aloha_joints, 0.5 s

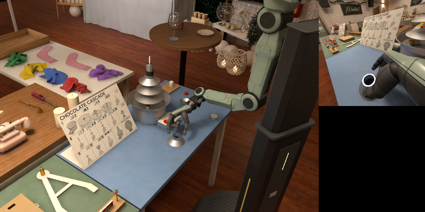R joints -15 -5 81 57 -76 -40, 318 284 62, -57 39 -72, 56 83 0, 45, tips 19 12 149, 20 101 150, 8 52 90, -13 48 79. Torso joints 828. Base. Camera -770 996 1113, 73 -40 -56, -46 -89 3
[-0.265, -0.085, 1.406, 0.990, -1.334, -0.698, 0.39, 0.019, 0.012, 0.149, 0.020, 0.101, 0.150, 0.008, 0.052, 0.090, -0.013, 0.048, 0.079, 0.828, 0.000, 0.000, 0.000]

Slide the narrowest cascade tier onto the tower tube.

[-0.280, -0.077, 1.339, 1.005, -1.291, -0.742, 0.29, 0.019, 0.020, 0.149, 0.020, 0.092, 0.150, 0.008, 0.052, 0.090, -0.013, 0.049, 0.079, 0.828, 0.000, 0.000, 0.000]
